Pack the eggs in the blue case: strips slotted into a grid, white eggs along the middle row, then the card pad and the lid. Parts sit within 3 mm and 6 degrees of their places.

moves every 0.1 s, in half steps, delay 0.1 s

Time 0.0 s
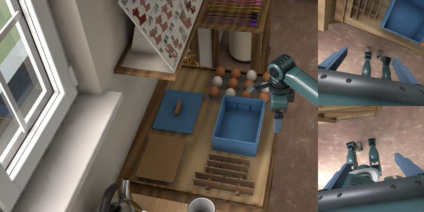C545 R644766576500600500514500599110e668726646 L562782503500600501514499599110e612740448

hold
B504502501
B514506503
B528512505
B541518507
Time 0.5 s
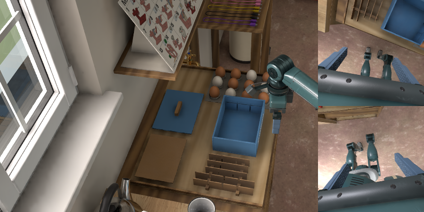C545 R640766575500600500514500599110e666726645 L559781502499600500514500599110e610740447

B550523509
B554525510
B555526511
B552524510
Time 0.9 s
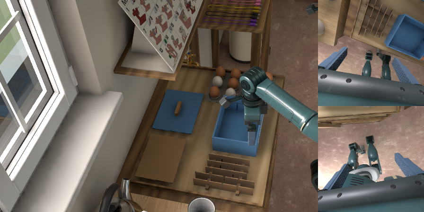C545 R613766566500600500511500599110e636726636 L534782490500600501511499599110e586740437

B544520508
B533515506
B519508504
hold
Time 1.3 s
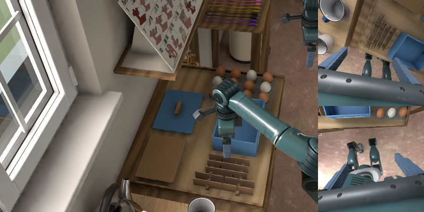C545 R596766559501600500509500600110e618726630 L518782482500600501509499600110e572740430

hold
hold
hold
hold
